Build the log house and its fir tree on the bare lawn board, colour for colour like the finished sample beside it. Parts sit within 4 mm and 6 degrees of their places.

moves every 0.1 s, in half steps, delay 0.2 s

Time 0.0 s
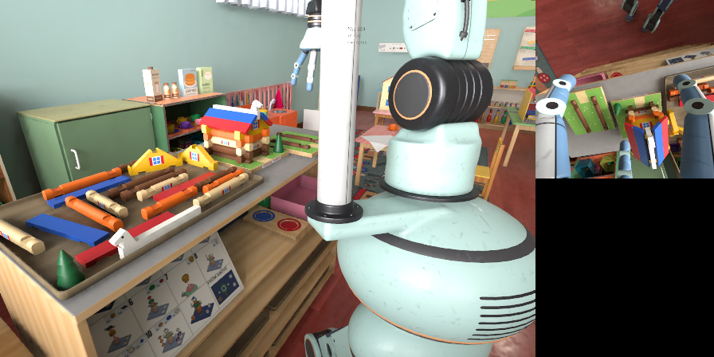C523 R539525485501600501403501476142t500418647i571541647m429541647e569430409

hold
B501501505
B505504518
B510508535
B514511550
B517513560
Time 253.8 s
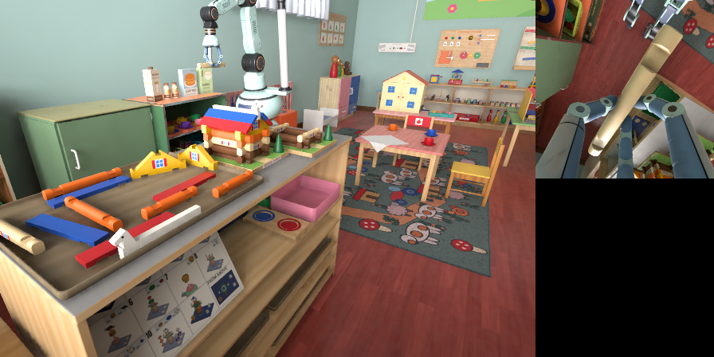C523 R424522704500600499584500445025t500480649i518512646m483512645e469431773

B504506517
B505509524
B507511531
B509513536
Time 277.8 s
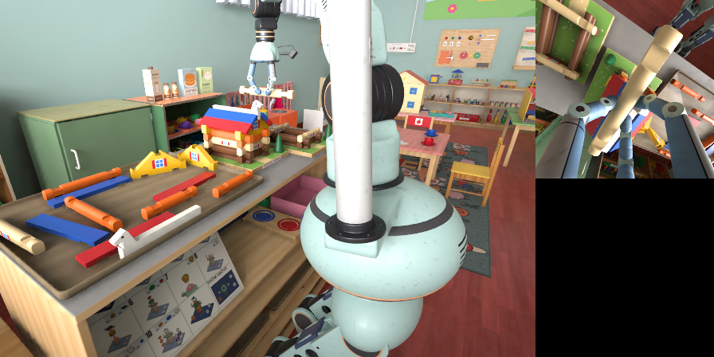C523 R505535515502600502446502416025t500480649i518511646m483512645e529440440

R555530587503502499500
R556532589503502499500
R556534589504500497500
R553536588504500497500
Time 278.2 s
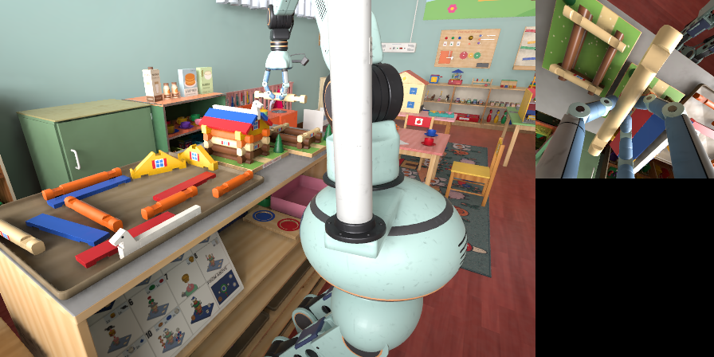C523 R518542535503600502445503417025t500480649i518511646m483512645e531449455

R552542585
R549550581503502499500
R546562575
R538572564503500499500
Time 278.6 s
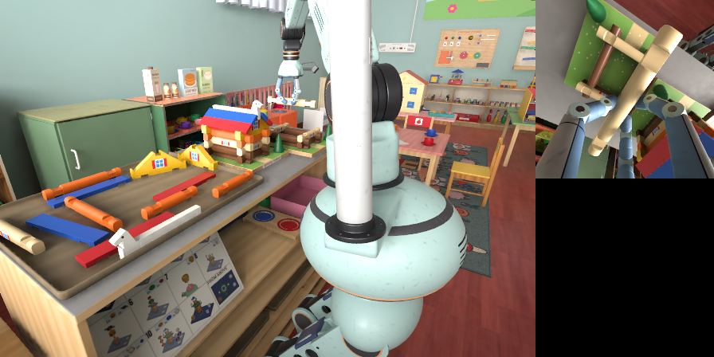C523 R530551554504600503445505417025t500480649i518511646m483512645e535462471

R525572543
R513564523
R504546509
R499528502
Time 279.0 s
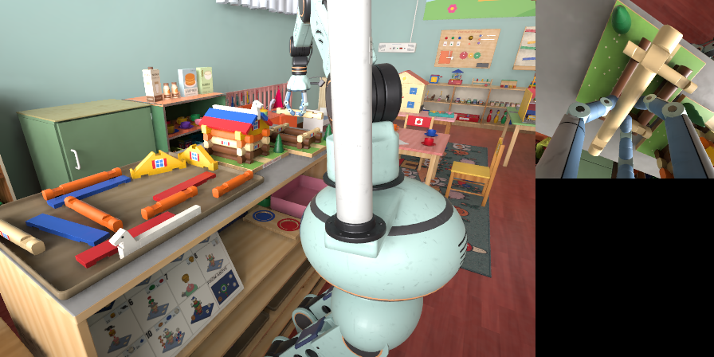C523 R537566565504600504445505417025t500480649i518511646m483512645e538475481

R497516501
R498510499
R500504500
hold
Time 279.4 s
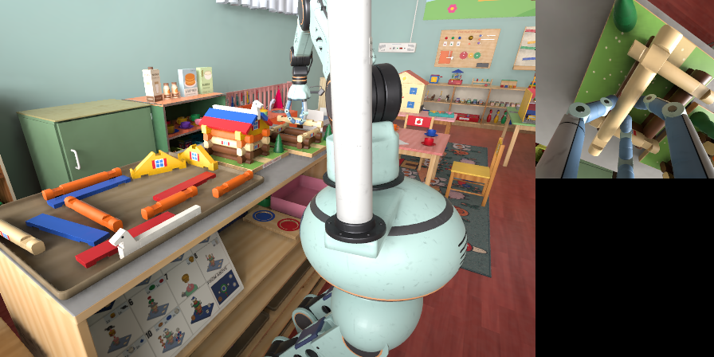C523 R538571566504600504445506417025t500480649i518511646m483512645e538477482

R500500500
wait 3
R500500500
R499502502
hold
hold
